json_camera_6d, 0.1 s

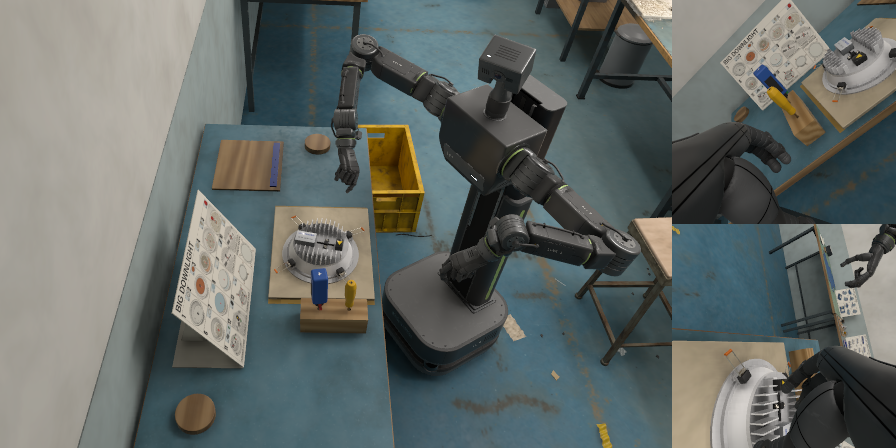R 21 -128 1819, -41 77 49, 54 64 -55, 33, tips 13 8 104, 13 70 105, 6 37 63, -8 34 56, -17 32 50. L 319 135 1502, -5 68 74, 99 -5 10, 53, tips 13 -7 104, 20 -72 105, 5 -72 105, -9 -34 55, -18 -32 50. Base. Camera 1410, 5 -68 -74
{"right": {"position": [0.021, -0.128, 1.819], "rotation": [0.735, -0.041, 0.677, 0.542, 0.636, -0.550], "gripper": 0.033, "thumb": [0.013, 0.008, 0.104], "index": [0.013, 0.070, 0.105], "middle": [0.006, 0.037, 0.063], "ring": [-0.008, 0.034, 0.056], "little": [-0.017, 0.032, 0.050]}, "left": {"position": [0.319, 0.135, 1.502], "rotation": [-0.105, -0.736, 0.669, 0.993, -0.047, 0.104], "gripper": 0.053, "thumb": [0.013, -0.007, 0.104], "index": [0.020, -0.072, 0.105], "middle": [0.005, -0.072, 0.105], "ring": [-0.009, -0.034, 0.055], "little": [-0.018, -0.032, 0.050]}, "base": [0.000, 0.000, 0.000]}

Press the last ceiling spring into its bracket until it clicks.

{"right": {"position": [0.014, -0.159, 1.824], "rotation": [0.736, -0.047, 0.676, 0.542, 0.639, -0.546], "gripper": 0.033, "thumb": [0.013, 0.008, 0.104], "index": [0.013, 0.071, 0.105], "middle": [0.006, 0.037, 0.063], "ring": [-0.008, 0.034, 0.056], "little": [-0.017, 0.032, 0.050]}, "left": {"position": [0.319, 0.136, 1.502], "rotation": [-0.105, -0.736, 0.669, 0.993, -0.047, 0.104], "gripper": 0.053, "thumb": [0.013, -0.006, 0.104], "index": [0.020, -0.072, 0.105], "middle": [0.005, -0.072, 0.105], "ring": [-0.009, -0.034, 0.054], "little": [-0.018, -0.033, 0.049]}, "base": [0.000, 0.000, 0.000]}
